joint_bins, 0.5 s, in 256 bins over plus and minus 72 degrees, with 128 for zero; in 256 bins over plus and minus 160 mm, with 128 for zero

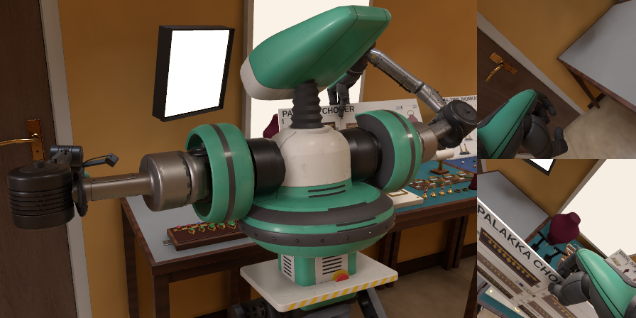R joints 120 82 -73 114 -85 101 -151, 409 -346 326, -19 -2 -98, 98 5 -19, 0, tips 16 38 124, 21 50 126, 4 49 124, -12 47 121, -27 49 109. L joints 85 101 -82 114 86 -43 7, 468 433 104, 7 -2 -100, -99 15 -7, 13, tips 18 -27 106, 17 -66 108, 6 -44 74, -10 -40 66, -21 -39 59. Torso joints 220. Base. Camera -678 478 600, 87 -38 -31, -40 -92 2

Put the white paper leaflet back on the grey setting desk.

135 103 122 138 131 125 160 0 128 128 128 128 127 127 128 128 128 128 128 128 128 128 128 128 128 128 128 128 128 128 35 128 128 128 128 128 128 128 128 128 128 128 128 128 128 128 128 128 128 128
